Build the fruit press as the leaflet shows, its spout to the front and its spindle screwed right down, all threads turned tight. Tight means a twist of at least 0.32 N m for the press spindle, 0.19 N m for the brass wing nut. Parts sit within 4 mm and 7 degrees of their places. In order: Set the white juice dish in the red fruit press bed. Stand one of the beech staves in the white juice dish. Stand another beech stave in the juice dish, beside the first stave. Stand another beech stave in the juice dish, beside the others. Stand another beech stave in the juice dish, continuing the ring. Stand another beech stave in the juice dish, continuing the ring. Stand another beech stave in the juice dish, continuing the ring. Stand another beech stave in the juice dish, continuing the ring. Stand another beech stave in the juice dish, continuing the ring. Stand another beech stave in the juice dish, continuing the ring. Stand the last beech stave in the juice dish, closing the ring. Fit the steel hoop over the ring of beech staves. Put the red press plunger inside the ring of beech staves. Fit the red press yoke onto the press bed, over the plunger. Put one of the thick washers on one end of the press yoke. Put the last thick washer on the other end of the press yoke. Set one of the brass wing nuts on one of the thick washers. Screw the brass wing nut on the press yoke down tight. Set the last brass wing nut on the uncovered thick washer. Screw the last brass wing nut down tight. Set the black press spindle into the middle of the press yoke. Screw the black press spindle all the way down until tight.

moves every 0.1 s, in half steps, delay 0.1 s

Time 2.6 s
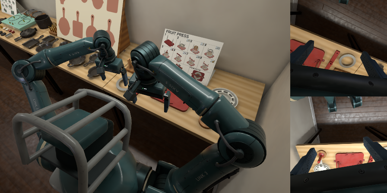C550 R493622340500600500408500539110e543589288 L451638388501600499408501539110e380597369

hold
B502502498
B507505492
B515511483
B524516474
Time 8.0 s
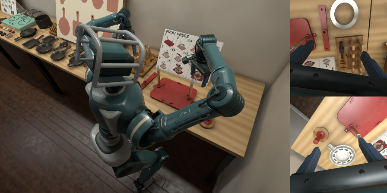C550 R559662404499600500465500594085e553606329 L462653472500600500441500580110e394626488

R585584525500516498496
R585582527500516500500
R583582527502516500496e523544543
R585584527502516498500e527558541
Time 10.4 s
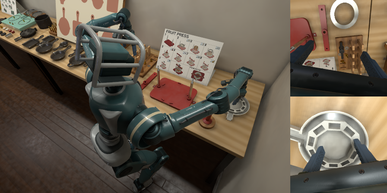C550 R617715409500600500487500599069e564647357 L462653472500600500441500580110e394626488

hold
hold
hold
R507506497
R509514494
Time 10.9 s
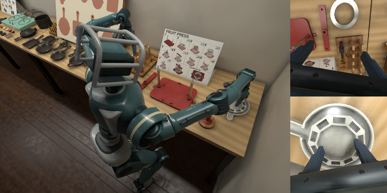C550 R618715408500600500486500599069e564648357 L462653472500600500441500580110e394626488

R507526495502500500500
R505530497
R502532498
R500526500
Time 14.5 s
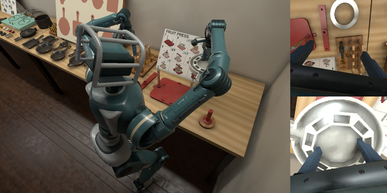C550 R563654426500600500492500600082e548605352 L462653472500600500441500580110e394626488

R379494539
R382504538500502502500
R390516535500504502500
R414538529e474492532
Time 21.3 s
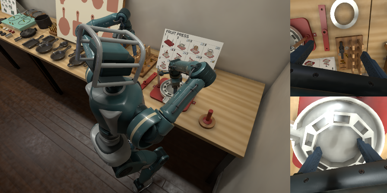C550 R530714437501600501496499600082e547620373 L462653472500600500441500580110e394626488

R501498496
R501498496
R500502498
R500504498
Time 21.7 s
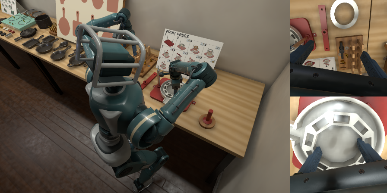C550 R530715436500600502496499600082e547620373 L462653472500600500441500580110e394626488

R500508500
R498508500
R498512500
R498518500502498502500
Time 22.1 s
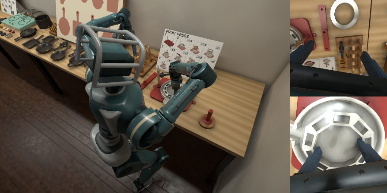C550 R530716436501600501496499600082e547621374 L462653472500600500441500581110e394626488

hold
R498518500
hold
hold
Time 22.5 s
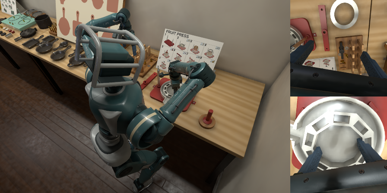C550 R530716436502600499496501600082e546621375 L461653472500600500441500580110e394627488

hold
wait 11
R498506500
R498496500
R498486502
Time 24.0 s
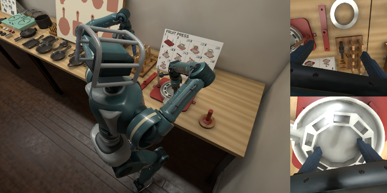C550 R530716436502600499496501600082e547621374 L462653472500600500441500580110e394627488

R500478502
hold
R500488502
hold
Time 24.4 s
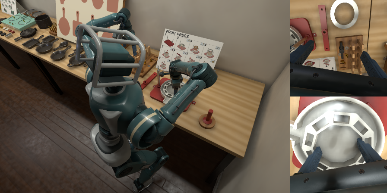C550 R530714436500600501495499600082e548621372 L462653472500600500441500580110e394626488

hold
hold
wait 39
R498494498502500500500
R496498497502500502500
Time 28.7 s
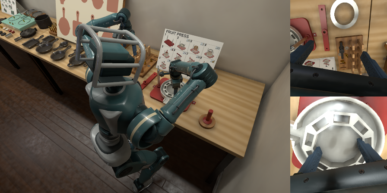C550 R530714436500600502495498600082e548620372 L462653472500600500441500580110e394626488

R498502498
R500504498
R500506498
R498508500
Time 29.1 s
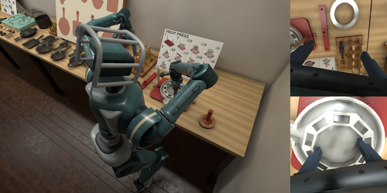C550 R530716436499600502495498600082e548621372 L462653472500600500441500580110e394626488

R498512500
R498516500
R498518500
hold
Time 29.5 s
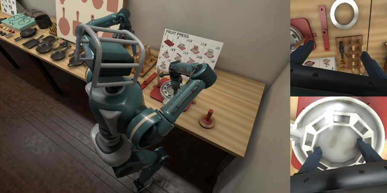C550 R530716436501600500495500600082e547622374 L461653472500600500441500580110e394626488

hold
hold
hold
hold
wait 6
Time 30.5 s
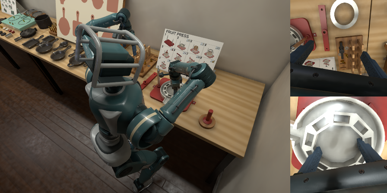C550 R530716436501600499495501600082e547622374 L461653472500600500441500580110e394627488

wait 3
R500504500
R500494500e504490489
R500486500
R500478500
R500478502
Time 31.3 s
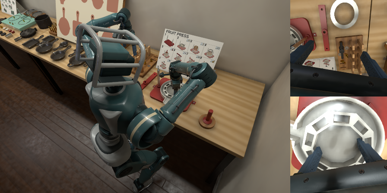C550 R530715436499600502495498600082e547620373 L462653472500600500441500580110e394626488

hold
R498494500500498500500
hold
hold
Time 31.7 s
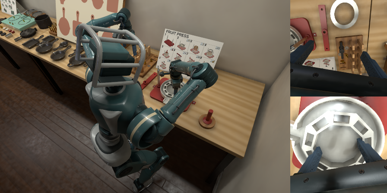C550 R530714436499600502494498600082e548620372 L462653472500600500441500580110e394626488

R500494500
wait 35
R498496502
R498498502
R498502502
R500504500500502500500
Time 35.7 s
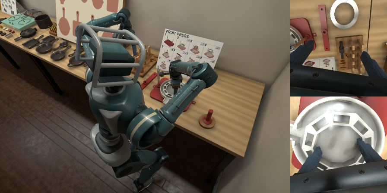C550 R530715436499600502494498600082e548621373 L462653472500600500441500580110e394626488

R498508500
R498508500
R500510500
R500508500
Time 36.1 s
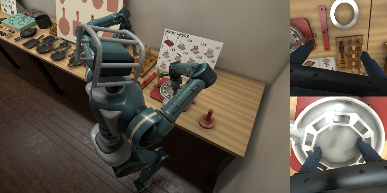C550 R530718436499600502495498600082e548622374 L462653472500600500441500580110e394626488

R500502500
hold
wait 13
R500500500500500500486 L500500502500500500494
L501502508500498500500
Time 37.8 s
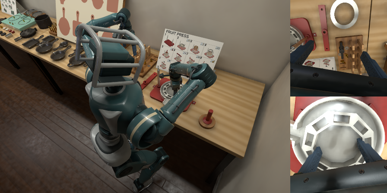C550 R530718436499600502495498600082e548623374 L462653472500600500441500580110e394626488

R500496500 L500508520500494500485
R500476500 L500532535500490500500
R501454494502498500500 L498554544500486500480
R506436468500494500500 L497568550500484500500
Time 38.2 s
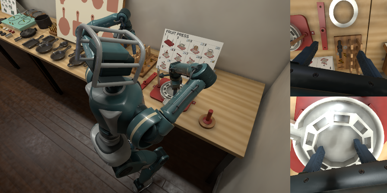C550 R530715436499600502495498600068e548620372 L462658477500600500437500577086e392631490

R513428439500488500500 L499570551500484500479
R519426416500484500500e519448406 L499568551500484500500
R524428401498480500500e518452389 L499568551502484500479
R525430395498478500500e515464383 L497568550502484500500
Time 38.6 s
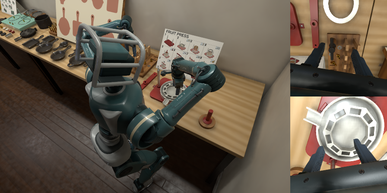C550 R533700423499600502486497599068e552610353 L461672488500600499428500569056e389640490

R525432395498478500500e512476376 L497568550500484498480
R525432397498480500500e506484375 L499566551500484498500
R525430395498480500500e500494372 L497566548502484500491
R525430395498480500500e492504373 L498554532502490500500
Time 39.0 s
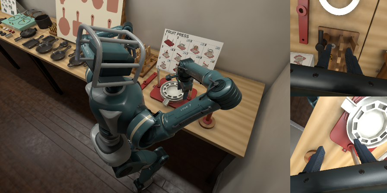C550 R538685401499600502471498596068e553606326 L461687499500600499420500560028e387645490

R525432395498478500500e488516374 L499542518502494500500
R525430393496478499500 L501522506
R525430393496478499500e491550389 L502506502
R525432395498480500500 L500500500e498510502
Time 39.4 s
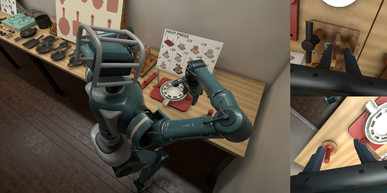C550 R544670379500600501457499590068e551613300 L461694503500600500418500557028e387646490

R526434397498480500500
R524434401496480499500
R522442410496482499500
R518466434498488500500
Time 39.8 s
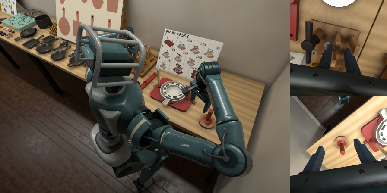C550 R549655356500600501443499582068e547624284 L461694503500600500418500557028e387648490

R511492461498492500500
R505502485
hold
hold
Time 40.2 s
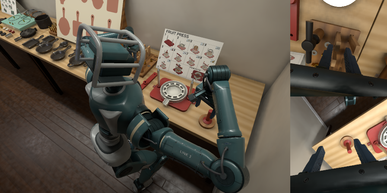C550 R550654351500600501440499580068e546627281 L461694503500600500418500557028e387648490

L501518496
L501536494498500498500
L501542494
L501536496500502500472
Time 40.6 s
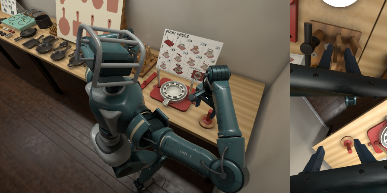C550 R550654351500600500440500580068e546627281 L461700502501600500418501557028e387649490

L500524498500502500500
hold
hold
hold
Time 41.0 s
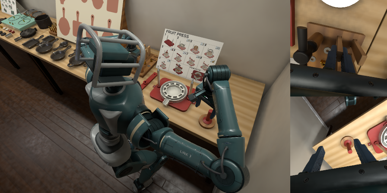C550 R551654351500600500440500580068e546627281 L461703501501600500418501557011e386650490

hold
L500496498
L500480498
L502458500
L502434502
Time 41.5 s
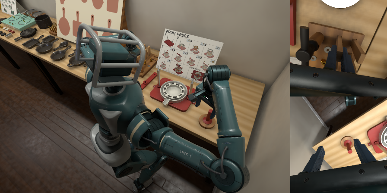C550 R550654351500600500440500580068e546627281 L461699501501600500418501557011e387649490

L500416500
L500398498
L504390491500504500500
L516396468500516502500
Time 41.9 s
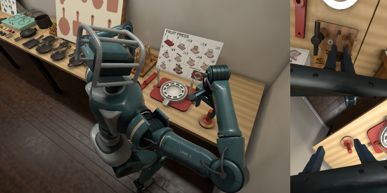C550 R550654351500600500440500580068e546627281 L461679501501600500419501558011e389644491

L531414442500528502500
L543448416500540500500
L550478399500548500500e546452506
L552496393500552500500e552448503
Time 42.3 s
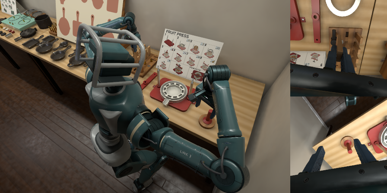C550 R550654351500600500440500580068e546627281 L469666485500600500437500578011e398634493

L553500394498554500500e561448501
L555500394498554500500e571450500
L559502395498554500500e584448497
L565502400498554500500e593450490
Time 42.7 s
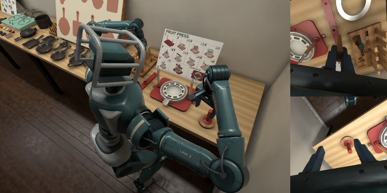C550 R550654351500600500440500580068e546627281 L481666462500600500472500596011e413623493

L570502403498554500500e602456484
L577506410498552500500e610464477
L578512418498550498500e608474473
L571522431498544498500e598488475
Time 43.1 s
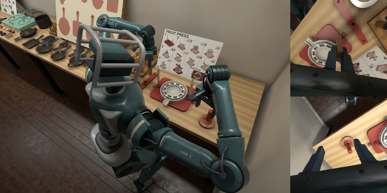C550 R551654351500600500440500580068e546627281 L496667443499600500509500600011e436615488

L563532444498538498500e585500477
L556542457498530500500e573510480
L551550464500526500500
R500500500 L549554466500526498500
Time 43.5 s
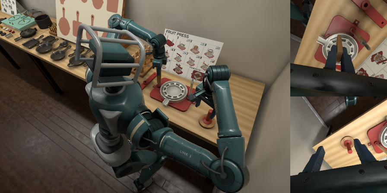C550 R550654351500600500440500580068e546627281 L508675433499600500532501595011e452616484

L549556466500526498500
L548556468500524498500
L546554470500524500500
L537544474500520500500e544518479
